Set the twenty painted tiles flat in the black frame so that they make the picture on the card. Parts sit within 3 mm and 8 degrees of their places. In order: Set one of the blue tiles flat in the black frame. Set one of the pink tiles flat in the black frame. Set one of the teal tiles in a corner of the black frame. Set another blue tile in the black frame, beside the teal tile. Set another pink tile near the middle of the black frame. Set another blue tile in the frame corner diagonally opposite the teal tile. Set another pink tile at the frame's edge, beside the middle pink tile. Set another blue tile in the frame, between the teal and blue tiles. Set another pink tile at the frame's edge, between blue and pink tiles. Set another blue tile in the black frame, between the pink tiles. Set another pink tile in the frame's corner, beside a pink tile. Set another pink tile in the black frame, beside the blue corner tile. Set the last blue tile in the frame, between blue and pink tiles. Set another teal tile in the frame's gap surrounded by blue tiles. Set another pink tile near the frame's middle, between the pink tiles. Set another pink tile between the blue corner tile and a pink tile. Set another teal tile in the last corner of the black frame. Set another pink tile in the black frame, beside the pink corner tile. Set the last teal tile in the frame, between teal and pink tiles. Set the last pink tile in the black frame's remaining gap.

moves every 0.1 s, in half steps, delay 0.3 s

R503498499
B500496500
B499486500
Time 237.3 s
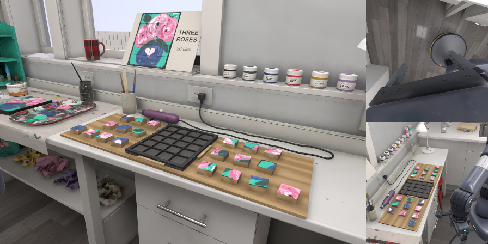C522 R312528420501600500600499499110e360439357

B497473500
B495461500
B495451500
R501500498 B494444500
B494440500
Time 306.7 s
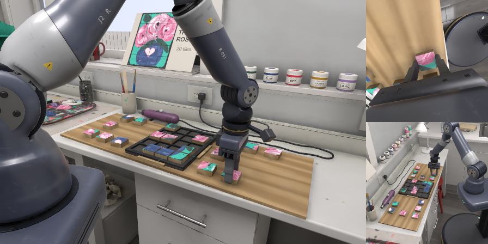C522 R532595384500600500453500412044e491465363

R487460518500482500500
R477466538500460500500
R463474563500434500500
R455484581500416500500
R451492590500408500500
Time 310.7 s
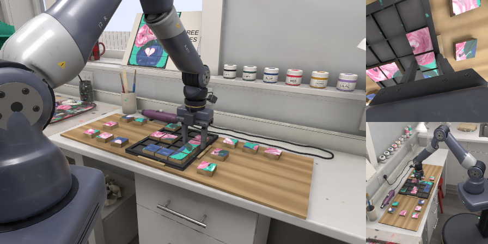C522 R509592427500600500587500450056e475468385

R555484465500504500500
R570492457500504500500
R566500459500504500500
R553506469
R533508480499502497500
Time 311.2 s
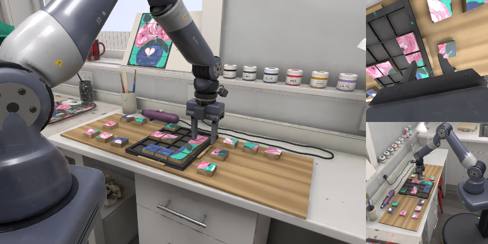C522 R521587420499600500585501448056e480466379

R516506488
hold
R501500498500500500500
hold
hold
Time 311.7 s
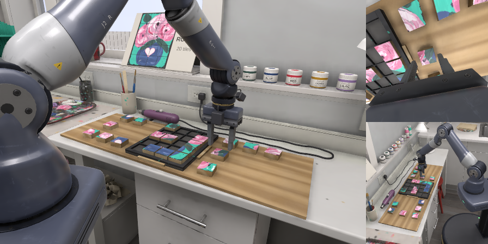C522 R529589415500600500584500446056e485468377

hold
R500510500
R500522500
R500526500500502500500
R500526500
R500518500
R498508499500500500460
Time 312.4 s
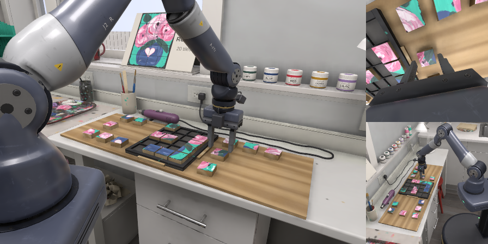C522 R529592415500600500584500446056e486471378

R498500499500500500460
R498498499500500500460
R500498500500500500460
R501496498500500500490
R499480497500500500490
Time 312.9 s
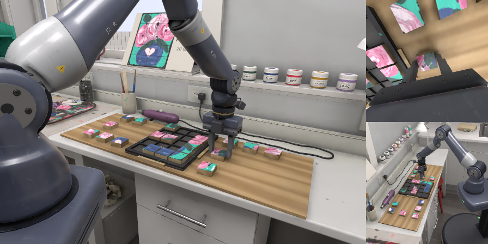C522 R529595415500600500584500446045e487472379

R496462500500502500490
R483460508500520500500
R469464515500540500500
R452474525500564500500
R440484532502584501500
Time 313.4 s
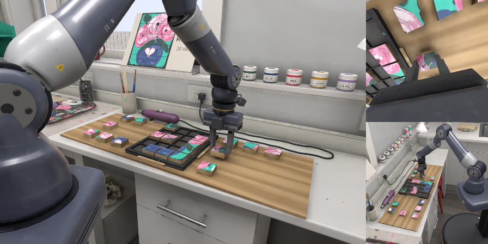C522 R529591415500600500584500445044e486470378

R434492536502592501500
R434496536502592501500
R434500536502594501500
R436506535502590501500
R445508530499578502500
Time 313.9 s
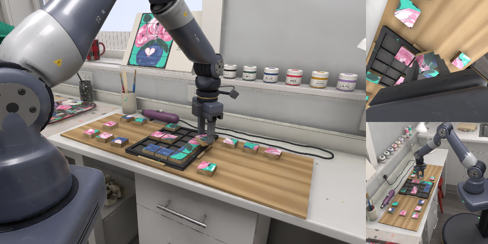C522 R514585423500600500526500403044e474464382

R455510524499564502500
R472506514502542501500
R484504506502522501500
R495508502500510500500
R497514501
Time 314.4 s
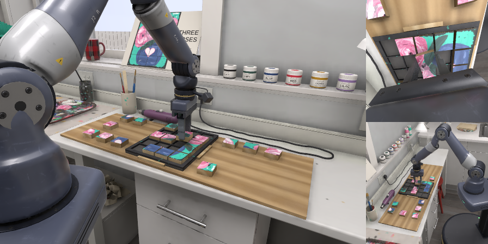C522 R500587431500600499459499409044e469464386

R500514500
R501510498
hold
hold
hold
